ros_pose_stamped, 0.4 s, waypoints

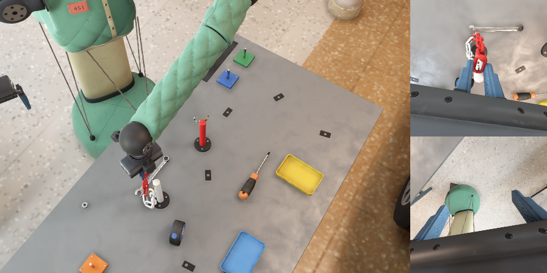R 526 -369 335, 0 0 -100, 0 -100 0, 110. L 797 -83 183, 0 0 -100, -23 97 0, 20. Base. Camera 1349 -173 1397, -42 22 -88, 45 89 1
right_pose: {position: {x: 0.5256, y: -0.3687, z: 0.3352}, orientation: {x: -1.000, y: 0.000, z: 0.001, w: 0.000}}
right_gripper: {position: 0.1100}
left_pose: {position: {x: 0.7970, y: -0.0826, z: 0.1828}, orientation: {x: -0.118, y: 0.993, z: 0.000, w: 0.002}}
left_gripper: {position: 0.0196}
base: {forward: 0.0000, left: 0.0000, turn_left: 0.000}

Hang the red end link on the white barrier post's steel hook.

right_pose: {position: {x: 0.5257, y: -0.3686, z: 0.3352}, orientation: {x: -1.000, y: 0.000, z: 0.000, w: 0.000}}
left_pose: {position: {x: 0.8017, y: -0.0804, z: 0.1665}, orientation: {x: -0.126, y: 0.992, z: 0.001, w: 0.001}}
left_gripper: {position: 0.0000}
